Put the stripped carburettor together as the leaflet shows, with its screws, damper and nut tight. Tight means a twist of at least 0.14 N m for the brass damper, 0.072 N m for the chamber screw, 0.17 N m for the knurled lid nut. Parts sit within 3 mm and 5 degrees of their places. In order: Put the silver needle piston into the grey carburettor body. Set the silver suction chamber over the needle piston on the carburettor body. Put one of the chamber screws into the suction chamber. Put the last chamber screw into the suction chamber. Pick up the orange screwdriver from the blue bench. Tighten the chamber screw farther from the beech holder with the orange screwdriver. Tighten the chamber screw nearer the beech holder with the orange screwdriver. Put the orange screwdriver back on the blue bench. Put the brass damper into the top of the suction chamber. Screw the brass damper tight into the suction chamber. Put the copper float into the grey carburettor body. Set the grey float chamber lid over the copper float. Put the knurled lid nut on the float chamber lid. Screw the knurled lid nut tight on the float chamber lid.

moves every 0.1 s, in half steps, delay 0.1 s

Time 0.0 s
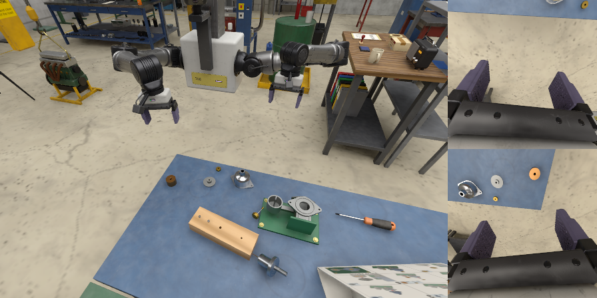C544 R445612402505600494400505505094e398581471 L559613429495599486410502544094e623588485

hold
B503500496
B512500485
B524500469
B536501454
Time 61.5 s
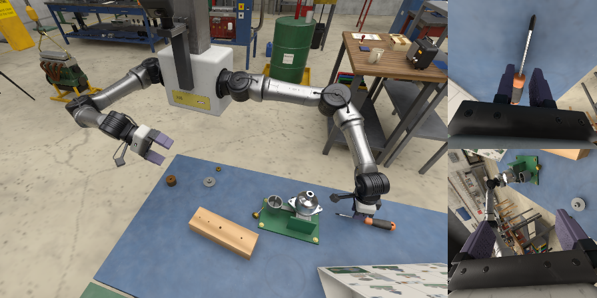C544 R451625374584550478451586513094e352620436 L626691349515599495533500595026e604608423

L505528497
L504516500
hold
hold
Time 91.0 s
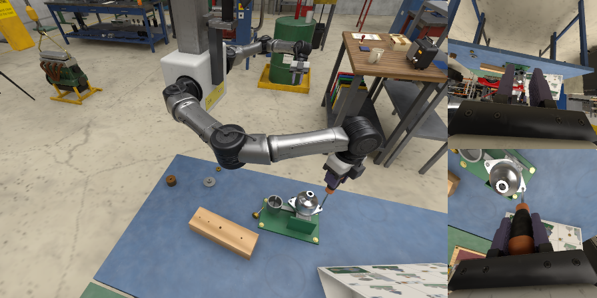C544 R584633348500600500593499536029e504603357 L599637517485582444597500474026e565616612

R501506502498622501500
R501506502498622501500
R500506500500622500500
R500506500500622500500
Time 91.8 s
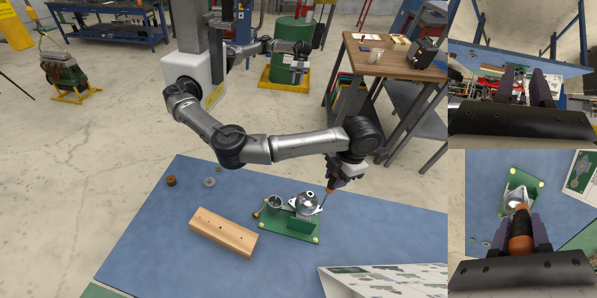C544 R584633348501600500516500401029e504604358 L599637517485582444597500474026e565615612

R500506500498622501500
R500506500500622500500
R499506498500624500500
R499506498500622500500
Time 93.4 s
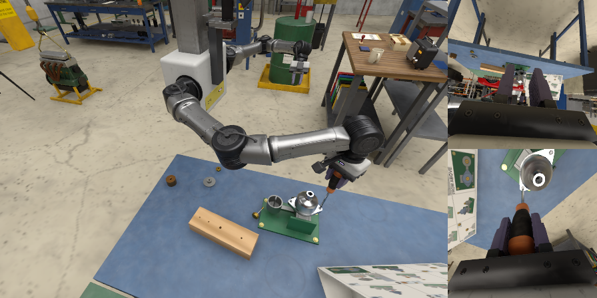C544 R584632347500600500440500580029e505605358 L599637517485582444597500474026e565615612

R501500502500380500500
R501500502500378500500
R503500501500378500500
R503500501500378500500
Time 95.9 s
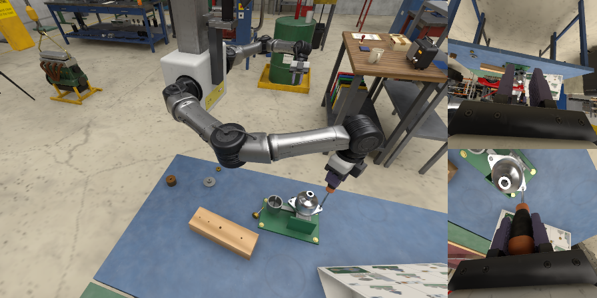C544 R584632347500600500582500557029e504603357 L599637517485582444597500474026e565615612

R500516500500508500500
R500512500500548500500
R500508500498594501500
R499508503498618501500
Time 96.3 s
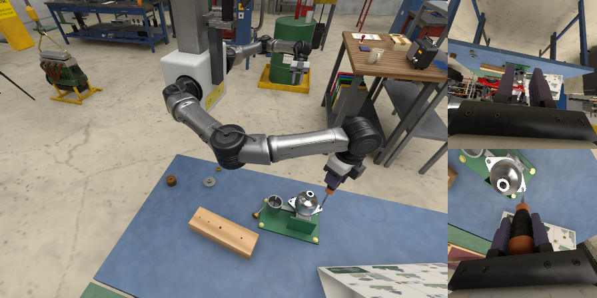C544 R584633347500600501589499545029e504604357 L599637517485582444597500474026e565615612

R499508503498622501500
R500508500500622500500
R500508500501622502500
R500508500501624502500
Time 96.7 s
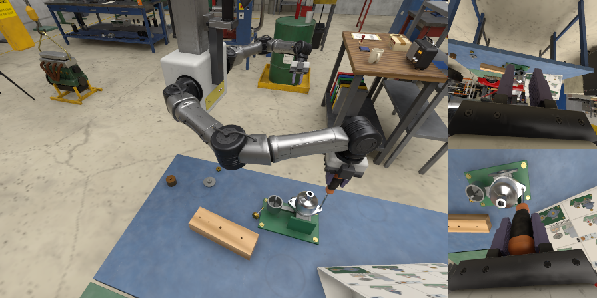C544 R584633348501600500592499461029e504604357 L599637517485582444597500474026e565615612

R500508500499624503500
R500508500500622500500
R500508500500622500500e497498499
R500508500501624502500
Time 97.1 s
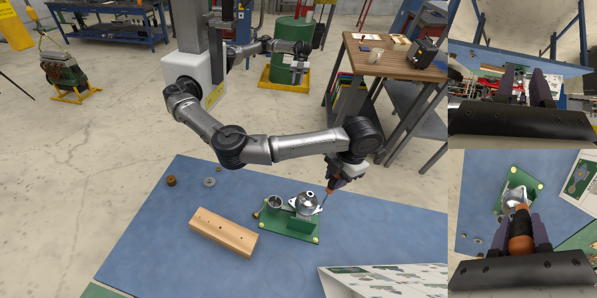C544 R584633348501600500527500404029e505605358 L599637517485582444597500474026e565615612

R500508500501624502500
R500508500498622501500
R498508501500622500500
R499508498500622500500
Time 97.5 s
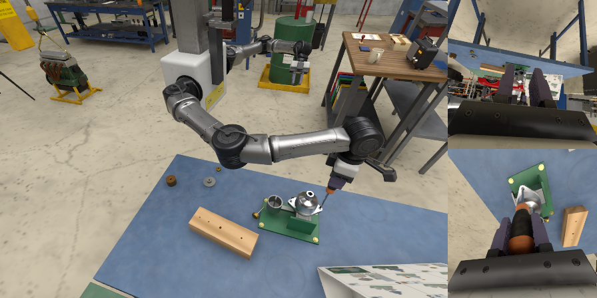C544 R585633347500600500441500419029e505604358 L599637517485582444597500474026e565615612

R499508498500622500500
R499508498500624500500
R497508499500624500500
R497508499500622500500
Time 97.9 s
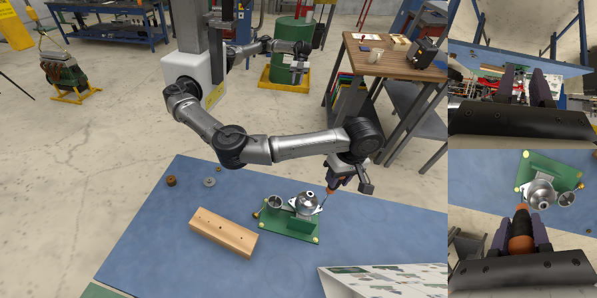C544 R584633347500600500400500495029e505605358 L599637517485582444597500474026e565615612

R498508501500622500500
R498508501500622500500
R498506501500616500500
R498498501500574500500
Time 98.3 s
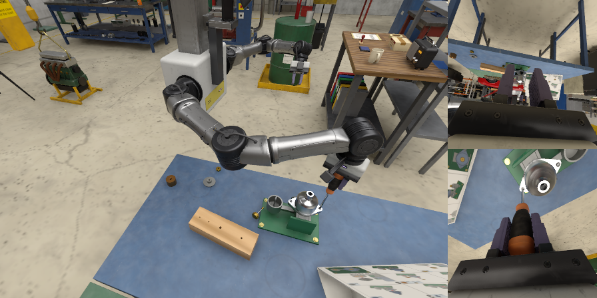C544 R584633347500600500433500574029e505605358 L599637517485582444597500474026e565615612

R500490500500520500500
R502490499500456500500
R502494499500406500500
R502498499500384500500
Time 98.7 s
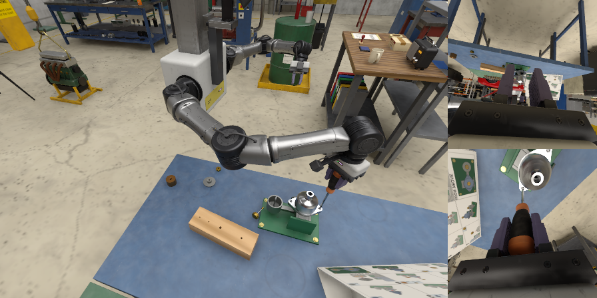C544 R584632347500600500448500585029e505605358 L599637517485582444597500474026e565615612

R501498502500380500500
R503500501500380500500
R503500501499378498500
R501500502499378498500
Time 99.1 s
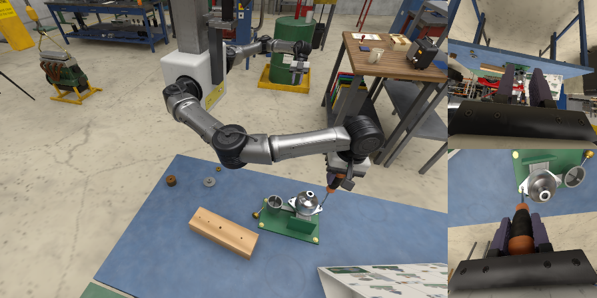C544 R584632347500600500401500515029e505604358 L599637517485582444597500474026e565615612

R501498502500378500500
R501498502500378500500
R501498502500378500500
R499500503500380500500
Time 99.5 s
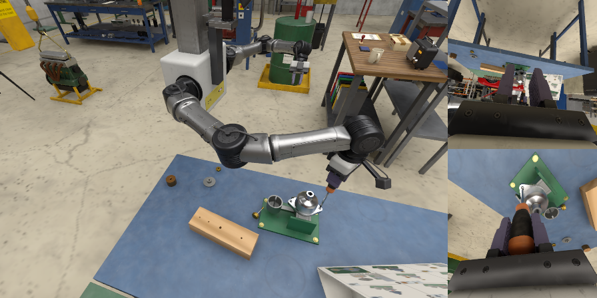C544 R585632347500600500427500432029e505604358 L599637517485582444597500474026e565615612

R499500503500380500500
R498500501500378500500
R498500501500378500500
R498500501500378500500
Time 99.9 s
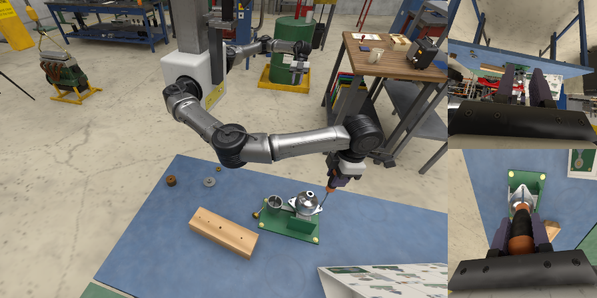C544 R584632348500600500507500400029e505603358 L599637517485582444597500474026e565615612

R497500499500378500500
R499500498500378500500
R499500498500380500500
R497498499501380502500
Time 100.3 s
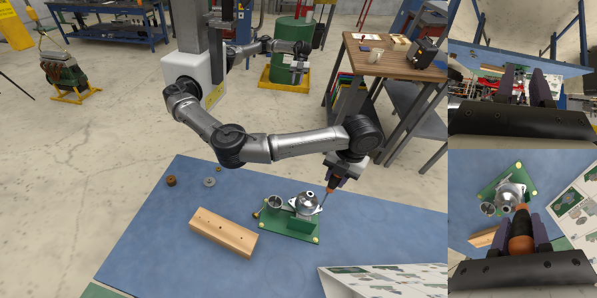C544 R584632348500600500582500443029e504603358 L599637517485582444597500474026e565615612

R497498499501378502500
R499500498500378500500
R499500498500388500500
R499500498500428500500
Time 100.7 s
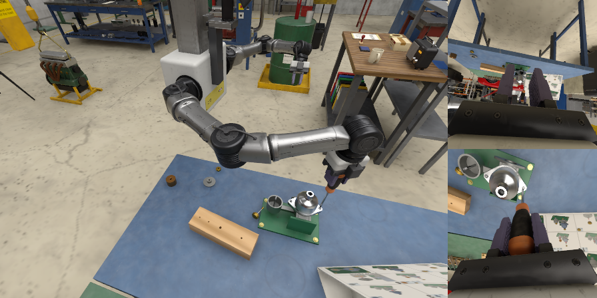C544 R584632348500600500596500529029e504603357 L599637517485582444597500474026e565615612

hold
R500500500500496500500
hold
R500500500
R502508499
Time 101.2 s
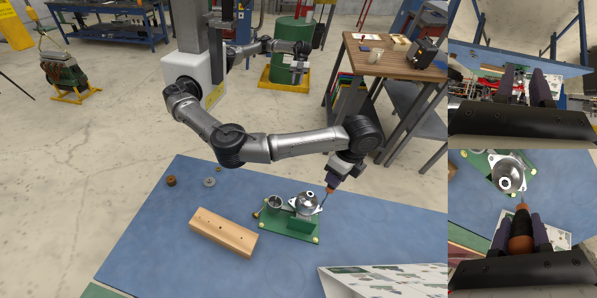C544 R583632347500600500582500557029e504603357 L599637517485582444597500474026e565615612

R503514501500508500500
R501512502500548500500
R499508503500594500500
R499506503500618500500
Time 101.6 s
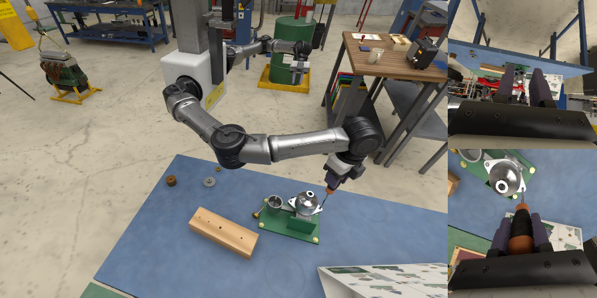C544 R584633348500600500593500536029e504604357 L599637517485582444597500474026e565615612

R501506502500622500500
R500506500500622500500
R500506500500622500500
R500506500500622500500
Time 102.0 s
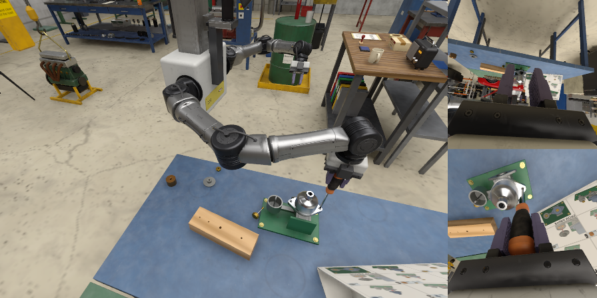C544 R584633348501600500587500451029e504604357 L599637517485582444597500474026e565615612

R500506500498624501500
R500506500499624503500
R500506500501622502500
R499506498500622500500
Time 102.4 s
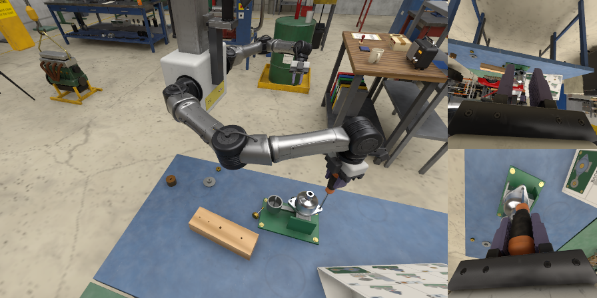C544 R585633348500600500516500401029e505605358 L599637517485582444597500474026e565615612

R499506498500622500500
R499506498500622500500e497498499
R500506500499622503500
R500506500499622503500
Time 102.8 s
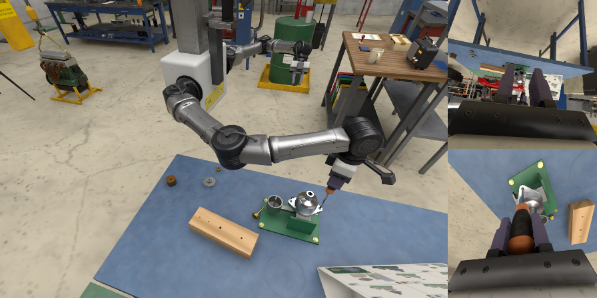C544 R585633347500600500433500426029e505605358 L599637517485582444597500474026e565616612

R498506501498622501500
R497506499500624500500
R497506499500624500500
R497506499500622500500
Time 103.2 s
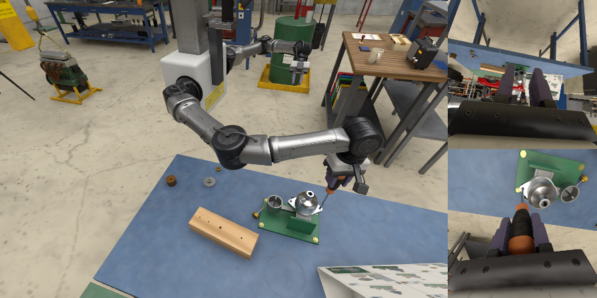C544 R584634347500600500400500506029e505605358 L599637517485582444597500474026e565616612

R498508501500622500500
R498508501500622500500
R498506501500614500500
R498498501500574500500
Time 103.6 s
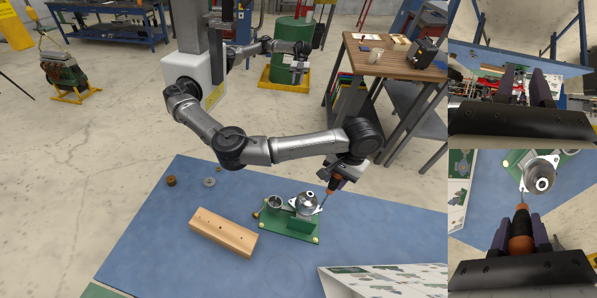C544 R584634347500600500442500581029e505606358 L599637517485582444597500474026e565616612

R500490500500520500500
R500488500500456500500
R502492499500406500500
R502498499500384500500
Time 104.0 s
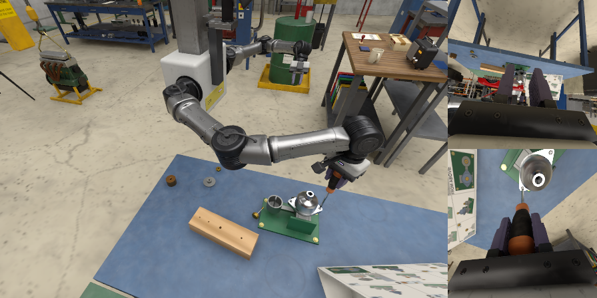C544 R584632347500600500440500580029e505605358 L599637517485582444597500474026e565616612

R503500501500380500500
R503500501500378500500
R501498502500378500500
R501498502500378500500
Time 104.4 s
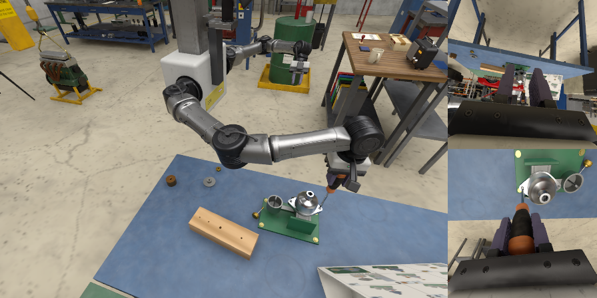C544 R584632347500600500400500504029e506604358 L599637517485582444597500474026e565616612

R501500502500378500500
R501500502500380500500
R501500502500380500500
R500500500500378500500
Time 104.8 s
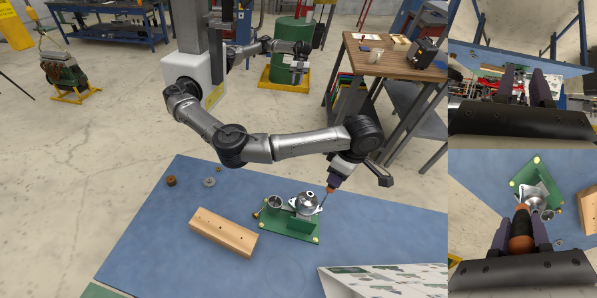C544 R584632347500600500434499425029e506604358 L599637517485582444597500474026e565616612

R500500500502378499500
R498498501502378499500
R498498501500380500500
R498500501500380500500
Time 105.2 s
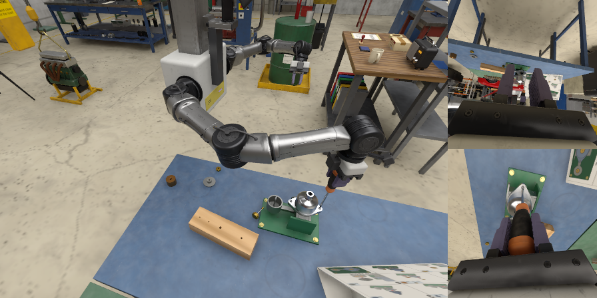C544 R584632348500600500518500402029e505604358 L599637517485582444597500474026e565616612

R500500500500378500500
R500500500500378500500
R498500501500378500500
R497500499500378500500
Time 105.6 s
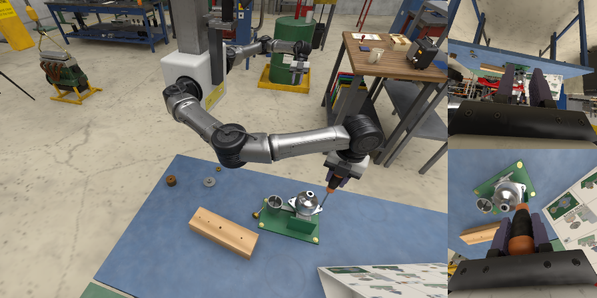C544 R584632348500600500588500452029e505603358 L599637517485582444597500474026e565616612

R497500499500378500500
R499500498501378502500
R499498498501388502500
R500498500500428500500
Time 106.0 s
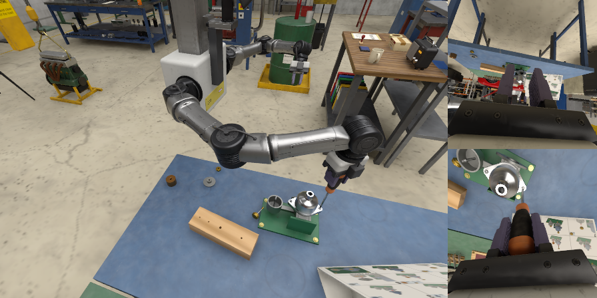C544 R584632348500600500592500538029e504603357 L599637517485582444597500474026e565616612

hold
R500500500500496500500
hold
R500502500
R500510500
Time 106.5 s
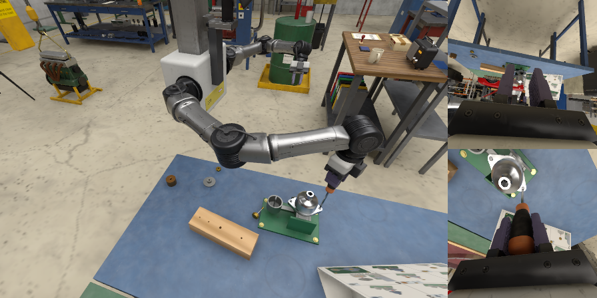C544 R584632348500600500582500557029e504603358 L599637517485582444597500474026e565616612

R500518500500506500500
R502514499500542500500
R500512500500582500500
R498510501500604500500
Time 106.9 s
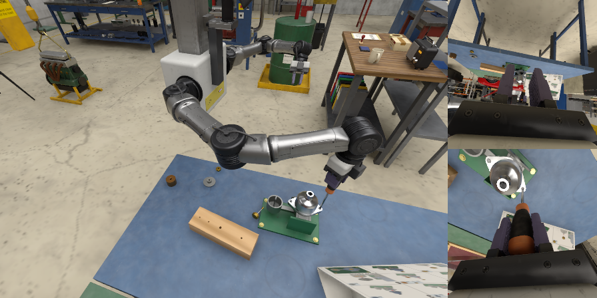C544 R584634347500600500588500547029e504604357 L599637517485582444597500474026e565616612

R498510501500608500500
R500510500498606501500
R501510502498606501500
R500510500498608501500
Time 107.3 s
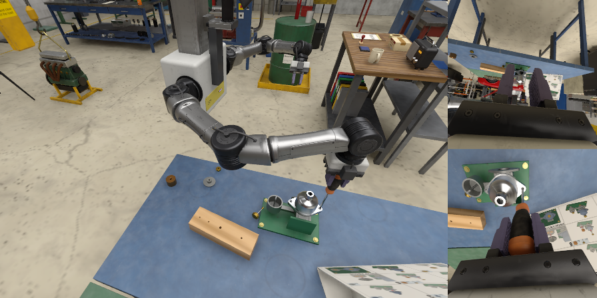C544 R584634348500600500596500473029e504604357 L599637517485582444597500474026e565616612

R500510500500608500500
R500508500500608500500
R500508500498606501500
R500508500498606501500
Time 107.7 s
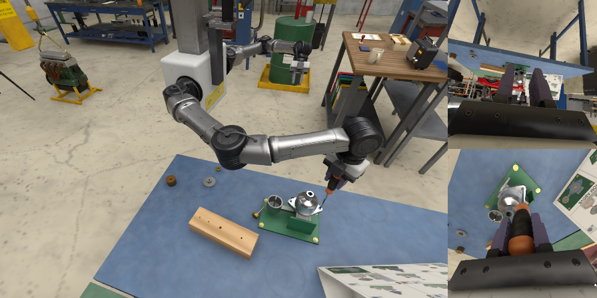C544 R584634348500600500549500413029e505605358 L599637517485582444597500474026e565616612

R499508498500608500500e499496498
R499508498500608500500e502498499
R500508500500600500500
R500508500498564501500
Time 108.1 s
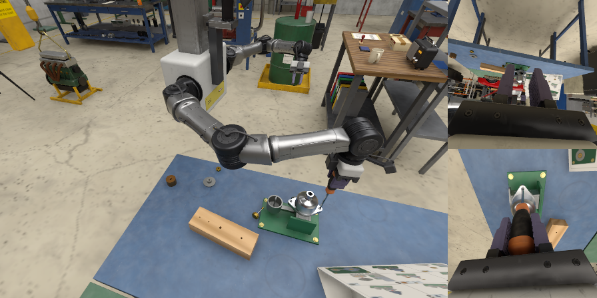C544 R585634347500600500473500404029e505604358 L599637517485582444597500474026e565615612

hold
R498508501
hold
R498508501500506500500
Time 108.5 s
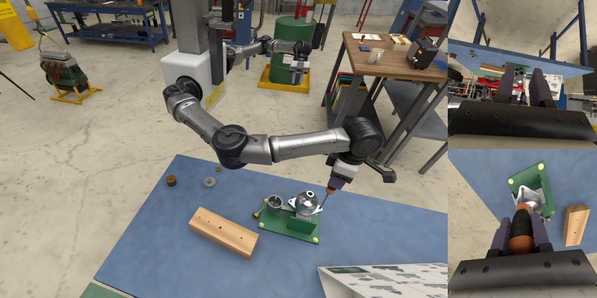C544 R585634347500600500448500415029e505604358 L599637517485582444597500474026e565616612

R500508500500536500500
R500508500500570500500
R500508500500586500500
R498508501500584500500
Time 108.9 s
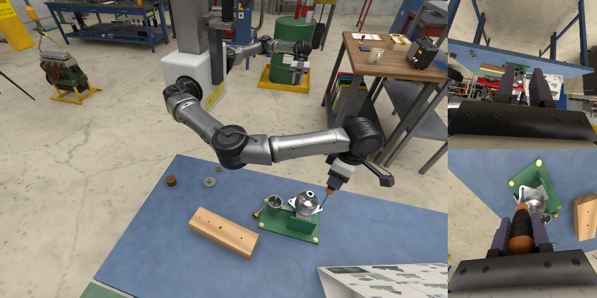C544 R585634347500600500428500431029e505605358 L599637517485582444597500474026e565616612

R498508501500554500500
hold
R500508500
hold
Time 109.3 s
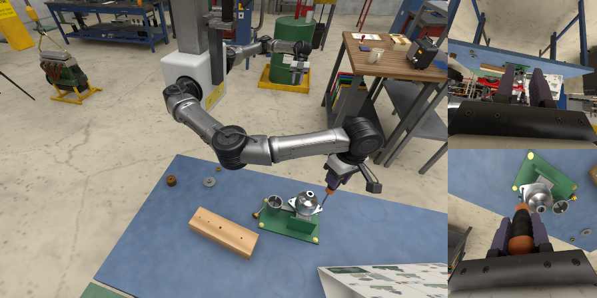C544 R584634347500600500407500463029e505605358 L599637517485582444597500474026e565616612

R500508500500508500500
R498508501500538500500
R498508501500570500500
R498508501500586500500
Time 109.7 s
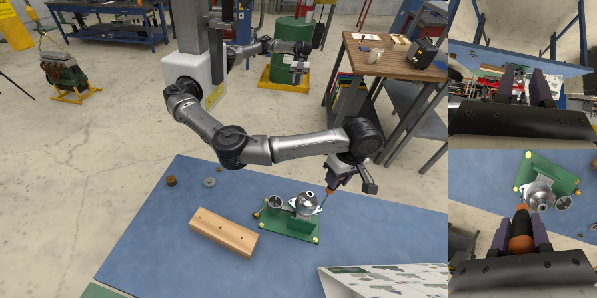C544 R584634347500600500402500480029e505605358 L599637517485582444597500474026e565616612

R500508500500586500500
R500508500500556500500
R500508500500524500500
hold
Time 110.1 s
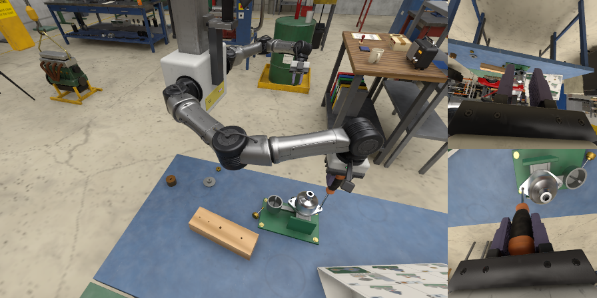C544 R584634347500600500403500525029e505605358 L599637517485582444597500474026e565616612

hold
R501486502500498500500
R501466506500486500500
R502462515500460500500
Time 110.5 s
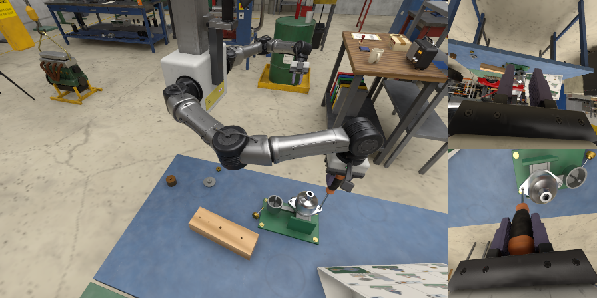C544 R584632347500600500403500524029e505605358 L599637517485582444597500474026e565616612

R503482521500436500500
R503496526500424500500
R502498529500422500500
R502498529500422500500
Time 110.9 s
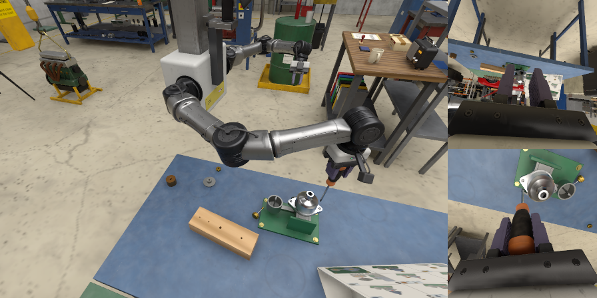C544 R585628352500600499402500478029e506603359 L599637517485582444597500474026e565616612

R501496527500422500500
R498498524501422502500
R492498523501422502500
R487498521502422499500
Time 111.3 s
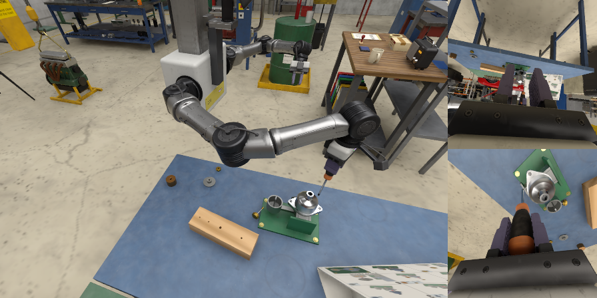C544 R585628358500600499430499428029e506603359 L599637517485582444597500474026e565616612

R481498520502422499500e479490487
R478500517500422500500e476482486
R478500517500422500500e474488487
R479500519500422500500
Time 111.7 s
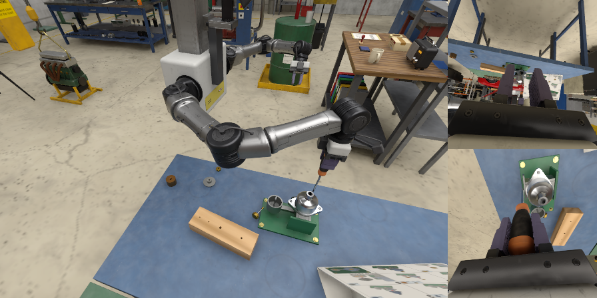C544 R581628362500600499481500402029e502601356 L599637517485582444597500474026e565615612

R479500516500422500500
R476498511500422500500
R475500505501422502500
R473500501501422502500
